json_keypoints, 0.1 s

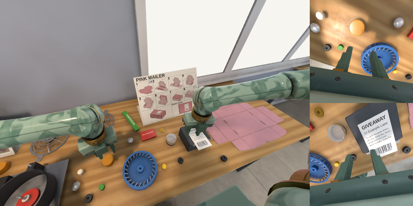R 349 -285 940, 0 1 -100, -24 -97 -1, 41. L 389 85 940, 0 1 -100, 19 -98 -1, 40. Base. Camera 143 -31 1384, 70 -25 -67, -34 -94 0
{"right": {"points": [349.0, -286.1, 1060.2, 356.6, -255.2, 940.6, 342.2, -314.0, 939.8]}, "left": {"points": [388.3, 84.2, 1059.9, 394.3, 55.8, 939.7, 383.1, 114.5, 940.1]}, "base": [0.0, 0.0, 0.000]}

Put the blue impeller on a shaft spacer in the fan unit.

{"right": {"points": [349.0, -284.2, 1060.7, 356.6, -253.7, 941.0, 342.2, -312.5, 940.4]}, "left": {"points": [388.2, 86.1, 1059.8, 394.2, 57.3, 939.7, 383.1, 116.0, 939.9]}, "base": [-2.2, -11.9, -0.029]}
